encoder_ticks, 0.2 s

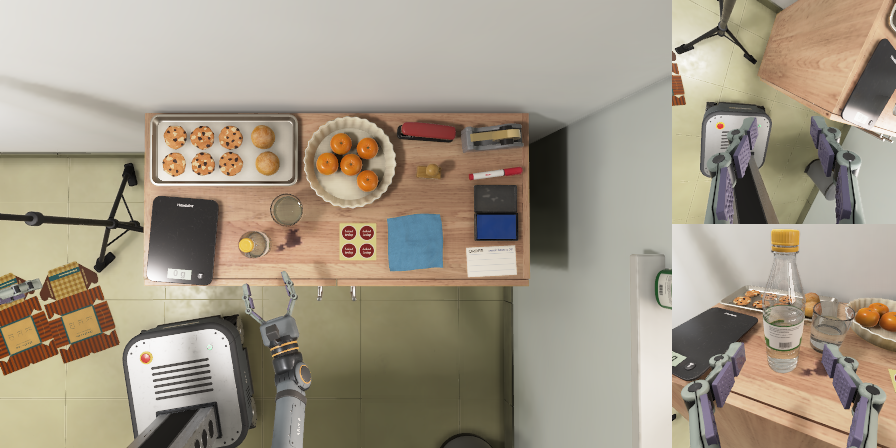R joints -38 43 79 15 35 -155, 383 -448 897, 95 15 -26, 16 -99 0, 82. L joints 1 -5 100 19 -94 -163, 458 99 923, 12 -40 -91, 23 -88 42, 58. Torso joints 868. Camera 460 -630 2117, 3 0 -100, -16 -99 0
1618,2537,2946,2223,2444,279,82,2064,1989,3188,2261,981,194,58,868

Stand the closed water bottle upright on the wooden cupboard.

1616,2536,2944,2224,2449,277,82,2064,1988,3189,2260,981,194,58,868
